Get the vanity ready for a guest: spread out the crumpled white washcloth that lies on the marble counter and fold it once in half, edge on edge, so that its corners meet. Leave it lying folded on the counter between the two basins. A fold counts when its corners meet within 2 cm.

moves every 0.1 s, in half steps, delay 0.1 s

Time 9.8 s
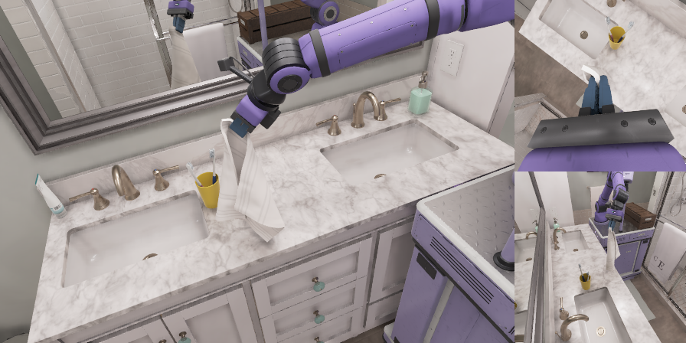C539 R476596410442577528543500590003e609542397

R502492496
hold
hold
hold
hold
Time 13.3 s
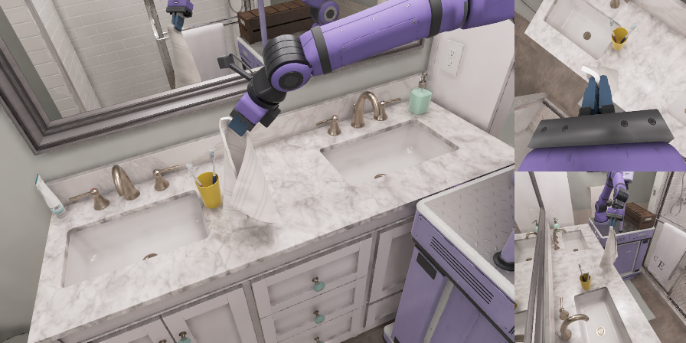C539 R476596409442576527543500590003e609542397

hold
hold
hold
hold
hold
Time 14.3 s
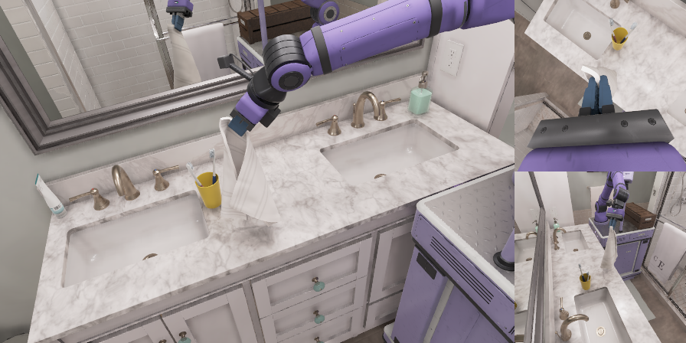C539 R476596409442576527543500590003e609542397

hold
hold
hold
hold
hold
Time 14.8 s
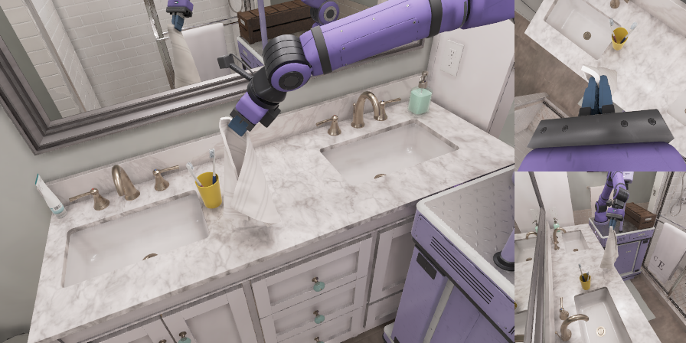C539 R476596409442576527543500590003e609542397

hold
hold
R508506508
R516516520
R524530536e512490504
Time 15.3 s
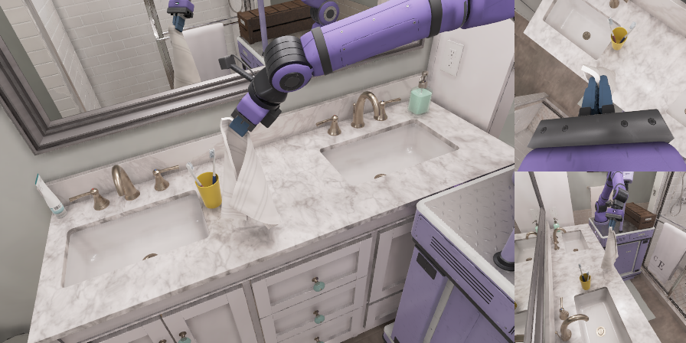C539 R478598412442576528543500590003e609541398

R530542548
R536554558
R542560568500502498500
R542564570498504496500
R542566570498504496500
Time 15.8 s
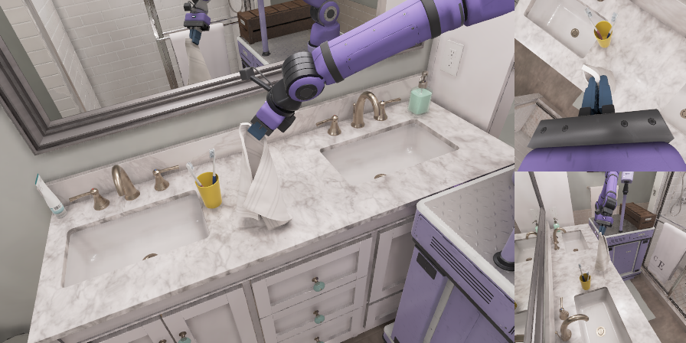C539 R487613428443577528544500590003e612538403

R542568568498506496500
R542568566496506496500
R542568568496506496500
R542568568498506496500
R540570568496510494500
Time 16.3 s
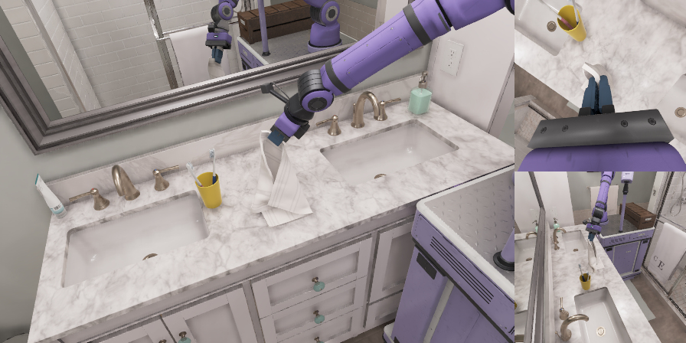C539 R497633448448580529549500587003e609539410

R540570566490514490500
R540572566484524484500
R538572564480532480500
R536574562476536478500
R540576566474538476500
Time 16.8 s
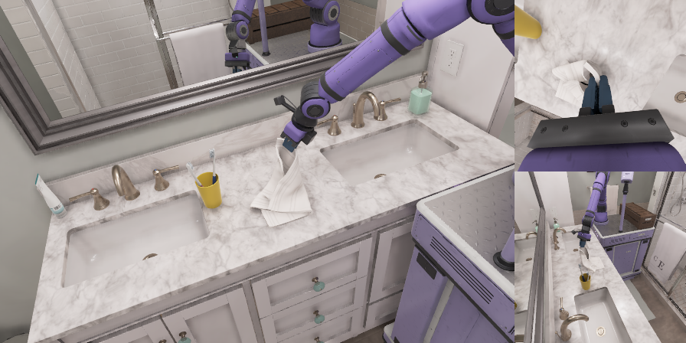C539 R508656468471592525572504570003e601545424

R538572562474536478500
R538574562474538478500
R538574562474538478500
R536570560476534480500
R534562556480526486500
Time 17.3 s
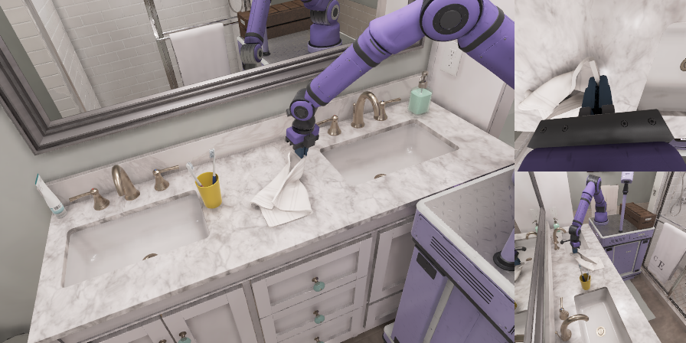C539 R517675485495599509590501543003e591559442

R530550546484518492500
R522536536490512496500
R514524524494508498500
R508510508498504498500
hold
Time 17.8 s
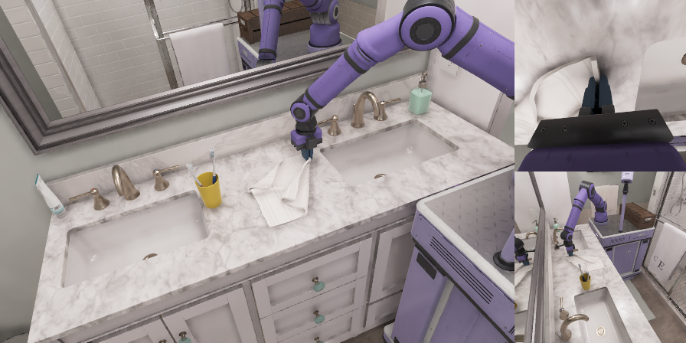C539 R522685493500600500594500534003e588566452

hold
hold
hold
R502496500
hold
